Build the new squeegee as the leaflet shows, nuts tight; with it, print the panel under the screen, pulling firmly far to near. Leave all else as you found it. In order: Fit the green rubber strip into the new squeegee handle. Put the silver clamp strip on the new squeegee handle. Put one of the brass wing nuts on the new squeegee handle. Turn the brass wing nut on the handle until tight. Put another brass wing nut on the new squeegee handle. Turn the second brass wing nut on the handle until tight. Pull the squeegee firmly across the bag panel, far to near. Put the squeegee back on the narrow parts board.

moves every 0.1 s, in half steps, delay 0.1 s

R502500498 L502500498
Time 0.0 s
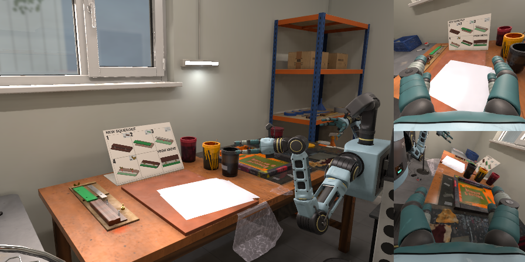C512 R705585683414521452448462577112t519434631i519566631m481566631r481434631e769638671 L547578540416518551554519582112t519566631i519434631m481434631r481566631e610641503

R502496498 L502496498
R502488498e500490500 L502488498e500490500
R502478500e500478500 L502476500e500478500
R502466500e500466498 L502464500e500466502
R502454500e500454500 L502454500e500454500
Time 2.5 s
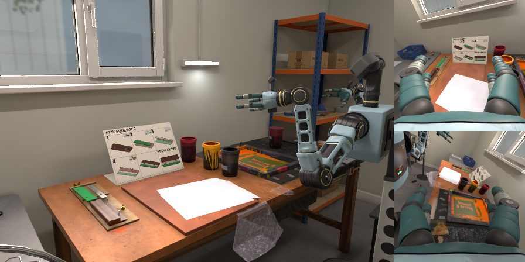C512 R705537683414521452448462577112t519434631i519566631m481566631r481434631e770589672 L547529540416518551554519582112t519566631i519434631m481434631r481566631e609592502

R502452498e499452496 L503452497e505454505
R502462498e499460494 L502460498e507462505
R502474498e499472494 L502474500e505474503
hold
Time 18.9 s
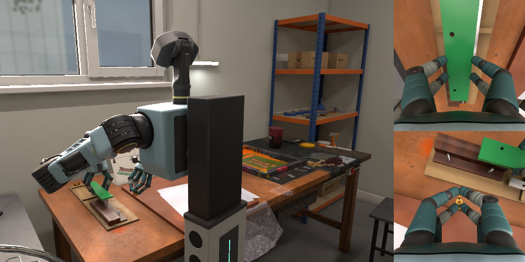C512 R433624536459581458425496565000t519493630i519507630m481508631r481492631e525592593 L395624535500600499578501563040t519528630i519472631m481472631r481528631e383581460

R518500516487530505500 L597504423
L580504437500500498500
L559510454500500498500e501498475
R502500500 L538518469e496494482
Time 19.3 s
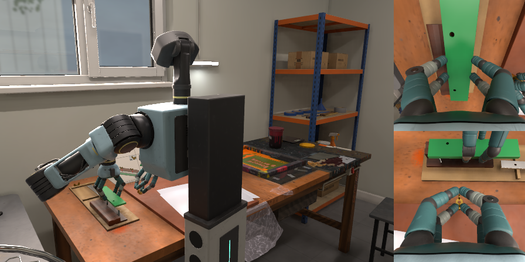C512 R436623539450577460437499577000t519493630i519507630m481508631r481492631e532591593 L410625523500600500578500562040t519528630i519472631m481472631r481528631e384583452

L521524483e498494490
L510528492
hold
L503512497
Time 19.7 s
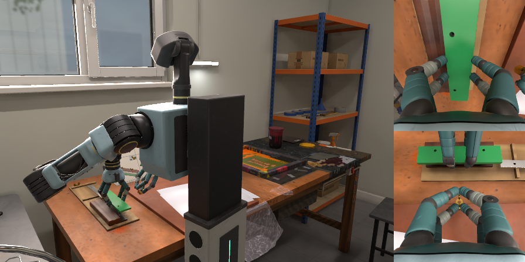C512 R436623539450577460437499578000t519493630i519507630m481508631r481492631e532591593 L413629521500600499578500562040t519528630i519472631m481472631r481528631e384582451

hold
hold
hold
hold
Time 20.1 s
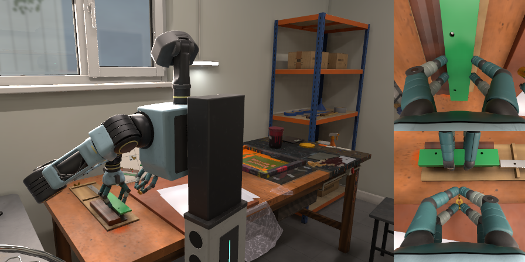C512 R436623539450577460437499578000t519493630i519507630m481508631r481492631e532591593 L413630520501600499578500562040t519528630i519472631m481472631r481528631e384582451

L500498500i500532487m500532487r500469488
L498500502
L500502502
L500504500
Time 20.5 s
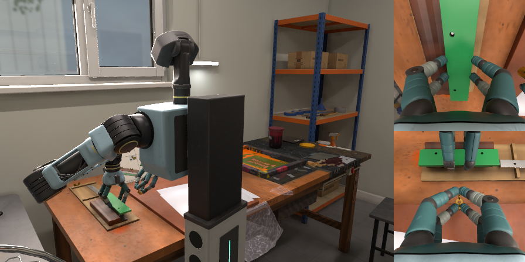C512 R436623539450577460437499578000t519493630i519507630m481508631r481492631e532591593 L413630521501600499578500562040t519528630i519472631m481472631r481528631e384582451

L502508500
L502510498
L502508498
hold
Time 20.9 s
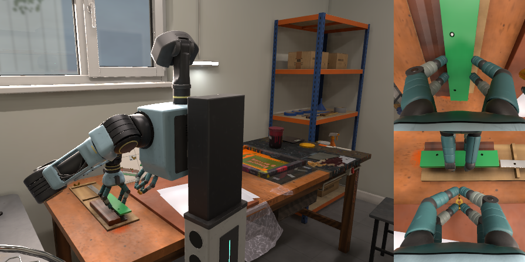C512 R436623539450577460437499578000t519493630i519507630m481508631r481492631e532591593 L413631521501600499578500562040t519528630i519472631m481472631r481528631e384583451

hold
Lt500486497i500525492m500525492r500476493
Lt500495499i500509498m500509498r500492498
Lt500501500i500499500m500499500r500501500
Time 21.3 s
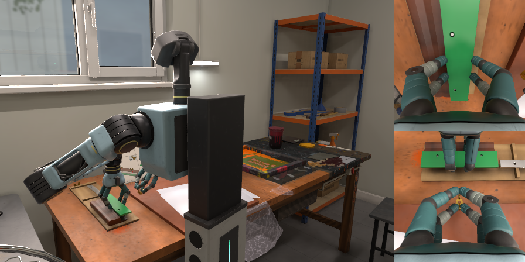C512 R436623539450577460437499578000t519493630i519507630m481508631r481492631e532591593 L413632521500600499578500562041t519528630i519472631m481472631r481529631e384583451

Lt500503500i500497500m500497500r500503500
Lt500503500i500496500m500496500r500503500
hold
hold
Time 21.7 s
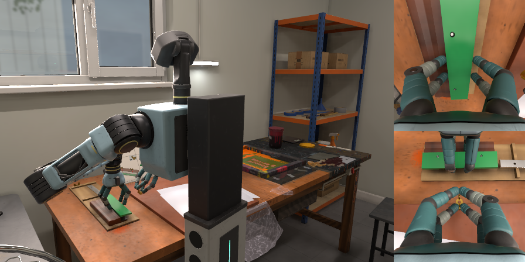C512 R436623539450577460437499578000t519493630i519507630m481508631r481492631e532591593 L413632521500600499578500562046t519531630i519469631m481469631r481532631e384583451

Li500498500
L502498500i500498500
L505484503i500498500
L510470506
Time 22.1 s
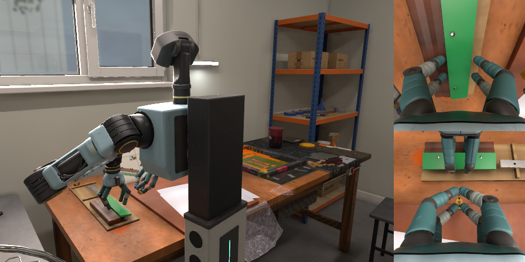C512 R436623539450577460437499578000t519493630i519507630m481508631r481492631e532591593 L413632521501600499578500562049t519532630i519467631m481467631r481533631e384583451

L522474514t500501500m500499500r500501500
L529488520500498502500
L526508517
L516522509
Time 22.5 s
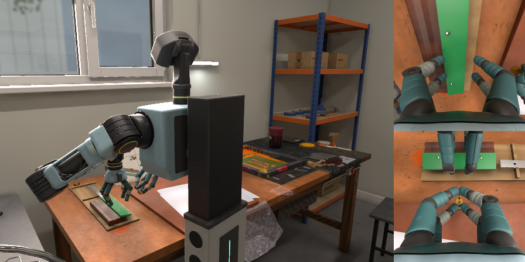C512 R436623539450577460437499578000t519493630i519507630m481508631r481492631e532591593 L416628523500600499578500563050t519533630i519466631m481467631r481533631e384584455

L507532503m500499500r500501500
L504532499
L502524498
hold
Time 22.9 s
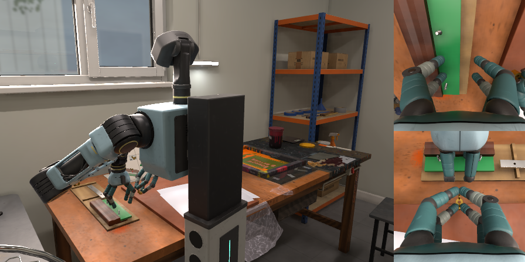C512 R436623539450577460437499578000t519493630i519507630m481508631r481492631e532591593 L418633524500600499578500563051t519533630i519466631m481466631r481534631e386585455

hold
Lt500501501
Li500499501
hold
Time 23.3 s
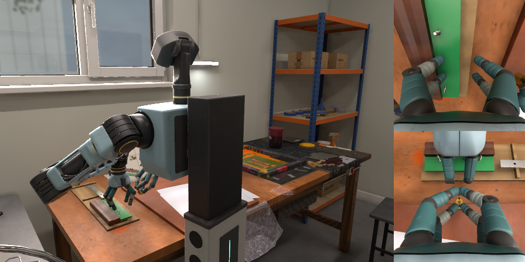C512 R436623539450577460437499578000t519493630i519507630m481508631r481492631e532591593 L418634524500600499578501563051t519534631i519466631m481466631r481534631e386585455

Lm500499501
hold
L498490500
L497472503
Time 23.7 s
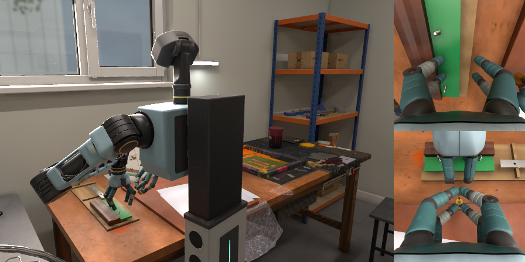C512 R436623539450577460437499578000t519493630i519507630m481508631r481492631e532591593 L418634524500600499578501563052t519534631i519466631m481466631r481534631e386585455

L484458518t500490500i500505500m500510500r500495500
L462458539i500510500
L438470563500500498500t500494500i500505500m500505500
L422484581498500498500t500497499i500506499m500504499r500495500
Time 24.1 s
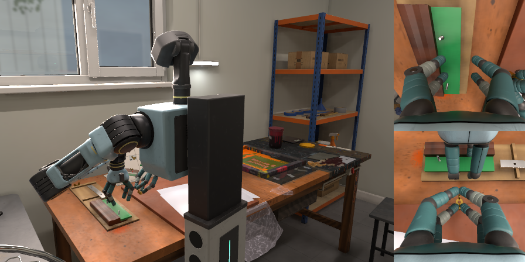C512 R436623539450577460437499578000t519493630i519507630m481508631r481492631e532591593 L414628528500600499578500563038t519526631i519471631m481473632r481530631e384583460

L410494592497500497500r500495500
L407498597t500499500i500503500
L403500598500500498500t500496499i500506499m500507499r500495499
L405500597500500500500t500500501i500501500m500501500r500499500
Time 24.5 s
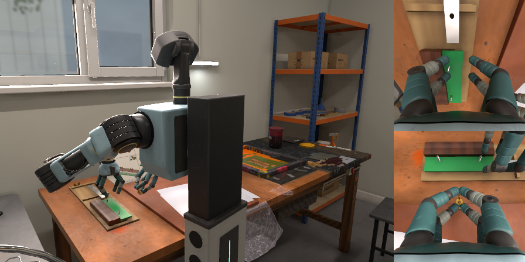C512 R436623539450577460437499578000t519493630i519507630m481508631r481492631e532591593 L400627543502600497578500563033t519524631i519475631m481475631r481525631e384579471

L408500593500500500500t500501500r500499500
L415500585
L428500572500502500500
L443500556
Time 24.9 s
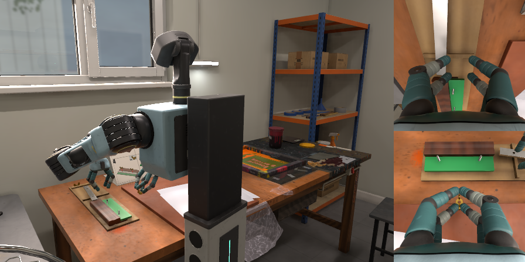C512 R436623539450577460437499578000t519493630i519507630m481508631r481492631e532591593 L385628558504600495578500563032t519524631i519476631m481477631r481524631e386574485

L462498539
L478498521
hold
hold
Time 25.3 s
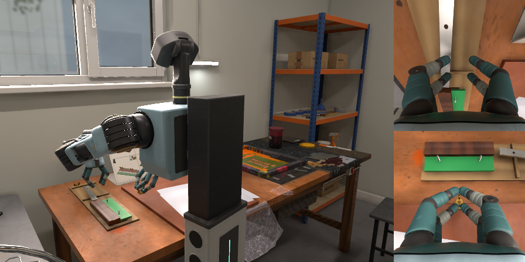C512 R436623539450577460437499578000t519493630i519507630m481508631r481492631e532591593 L379628564504600495578500562032t519524631i519476631m481476631r481524631e388571491

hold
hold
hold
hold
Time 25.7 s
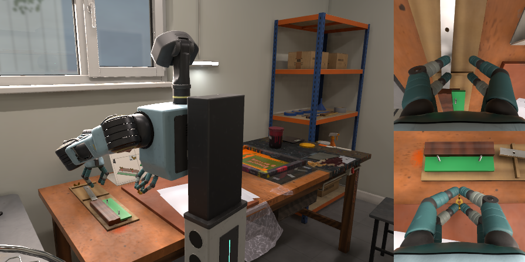C512 R436623539450577460437499578000t519493630i519507630m481508631r481492631e532591593 L378628565503600496578500562032t519524631i519476631m481476631r481524631e389571491

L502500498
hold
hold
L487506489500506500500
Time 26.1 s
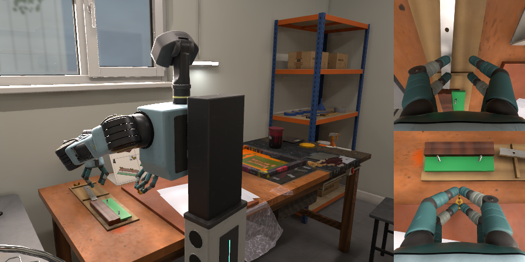C512 R436623539450577460437499578000t519493630i519507630m481508631r481492631e532591593 L378628565503600496578500562032t519524631i519476631m481476631r481524631e389571491

L475512481500512500500
L468520475500516500500
L468524475500516500500
L477528481502512500500
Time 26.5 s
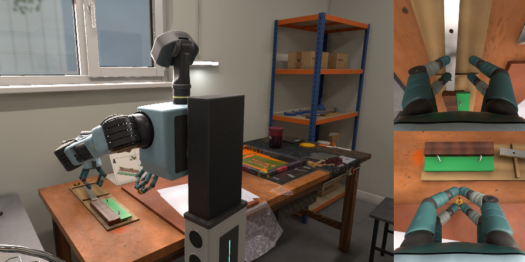C512 R436623539450577460437499578000t519493630i519507630m481508631r481492631e532591593 L375630562503600495582500557032t519524631i519476631m481476631r481524631e387572489

L487530489502508500500
L494530493
L499528496500502500500
L502520498
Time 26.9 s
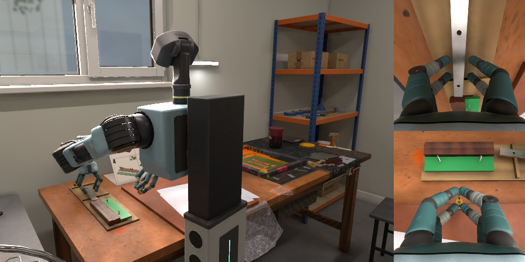C512 R436623539450577460437499578000t519493630i519507630m481508631r481492631e532591593 L372635560503600496585499553032t519524631i519476631m481476631r481524631e388573488

hold
hold
Lt500496500i500504500m500504500r500496500
hold
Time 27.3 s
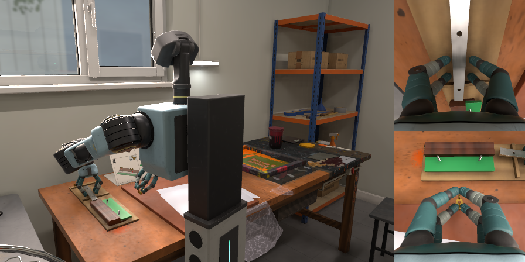C512 R436623539450577460437499578000t519493630i519507630m481508631r481492631e532591593 L372637560503600496585500553032t519524631i519476631m481476631r481524631e388573488

Lt500496500m500504500r500496500
Lt500496500i500504500m500504500r500496500
Lt500496500i500504500m500504500r500496500
Lt500496500i500505500m500501500
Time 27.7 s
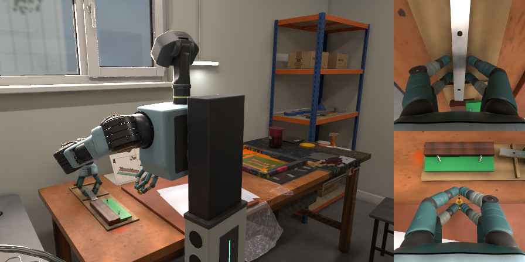C512 R436623539450577460437499578000t519493630i519507630m481508631r481492631e532591593 L372637560503600496585500553027t519520631i519477631m481481631r481519631e388573488

Lt500495498i500510497m500509497r500491497
Lt500483492i500529487m500528486r500473487
Lt500474485i500543473m500542471r500460473
Lt500475486i500540475m500542471r500460472
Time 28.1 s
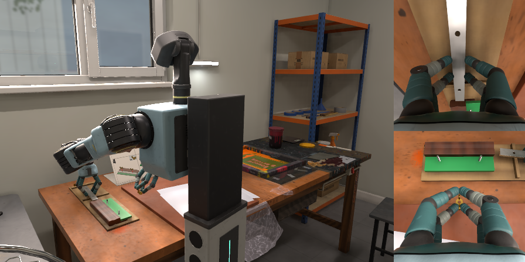C512 R436623539450577460437499578000t519493630i519507630m481508631r481492631e532591593 L372637560503600496585500553019t519516630i519481630m481482631r481517630e388573488

Lt500474485i500541472m500544468r500458469
Li500542471m500544467
hold
hold
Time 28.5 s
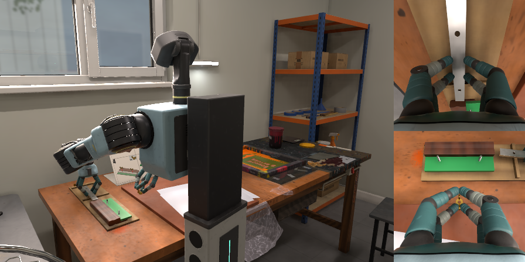C512 R436623539450577460437499578000t519493630i519507630m481508631r481492631e532591593 L372637560503600496585500553017t519515629i519481630m481483630r481516630e388573488

L502476500e500500500
L505450495
L519428477
L541424456500498502500
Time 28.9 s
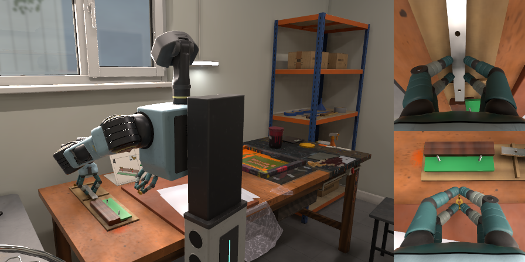C512 R436623539450577460437500578000t519493630i519507630m481508631r481492631e532591593 L372633560503600496585499553016t519514628i519482629m481483630r481516630e386573486

L570446427502496502500t500483491i500528481m500531477r500470478
L574472420t500487494i500522486m500526483r500475484
L554490441500496500500t500511507i500489507m500489506r500511506
Lm500489505r500511505
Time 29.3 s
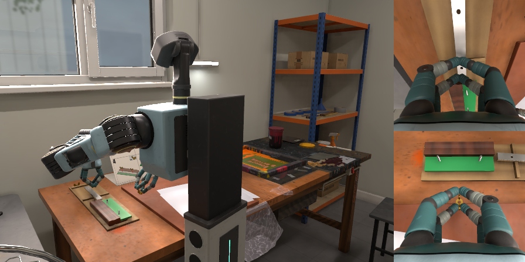C512 R436623539450577460437500578000t519493630i519507630m481508631r481492631e532591593 L382625550502600498584500554000t519506626i519495626m481495627r481505626e382575474

Lt500509504
Li500494502
L503498497
hold
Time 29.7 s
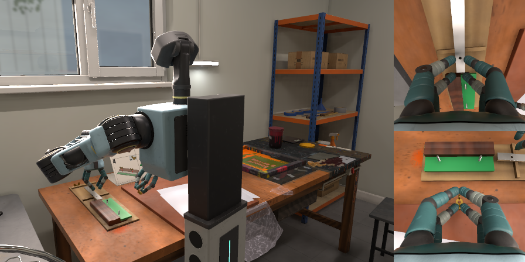C512 R436623539450577460437500578000t519493630i519507630m481508631r481492631e532591593 L384625548502600497583500555014t519515631i519485631m481485631r481514631e382575473

hold
hold
L489506515500498500500t500508500i500492500m500492500r500509500
L477514534500496500500
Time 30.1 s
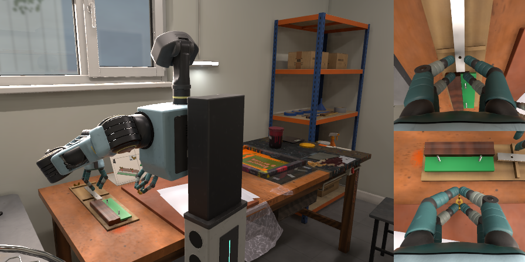C512 R436623539450577460437499578000t519493630i519507630m481508631r481492631e532591593 L384624548502600497583500555016t519516631i519484631m481484631r481516631e382575474

L464522551498492498500i500493500m500493500
L460526558498492498500
L464530551t500501500
L474532539500494500500
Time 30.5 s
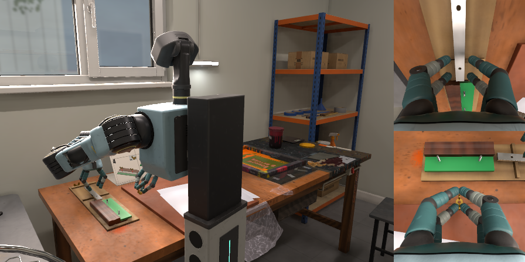C512 R436623539450577460437499578000t519493630i519507630m481508631r481492631e532591593 L379628555504600495581500558031t519523631i519476631m481477631r481524631e384574481

L484532522
L492532512
L497534503
L500532500
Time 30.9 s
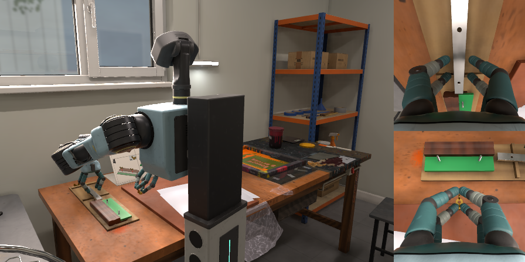C512 R436623539450577460437499578000t519493630i519507630m481508631r481492631e532591593 L376634560504600495580500560032t519524631i519476631m481476631r481524631e388574487

L500524498
hold
hold
Lt500495500i500505500m500506500r500495500
